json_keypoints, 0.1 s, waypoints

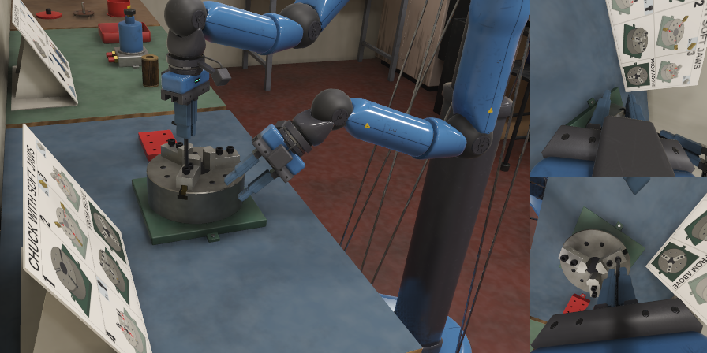R 615 82 224, 0 0 -100, 68 73 0, 7. L 543 217 166, 77 0 -64, 60 -35 72, 30. Base. Camera 783 1073 685, -28 -83 -49, -96 29 6
{"right": {"points": [614.6, 81.7, 344.4, 605.8, 72.0, 224.3, 624.4, 92.2, 224.5]}, "left": {"points": [450.7, 216.9, 242.7, 557.9, 208.4, 183.8, 528.1, 226.0, 148.1]}, "base": [0.0, 0.0, 0.000]}

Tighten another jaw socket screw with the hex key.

{"right": {"points": [614.2, 81.5, 345.3, 616.1, 71.6, 225.3, 612.6, 91.4, 225.3]}, "left": {"points": [450.9, 217.7, 243.4, 557.6, 208.2, 183.9, 527.7, 225.8, 148.2]}, "base": [-0.1, 0.1, -0.001]}
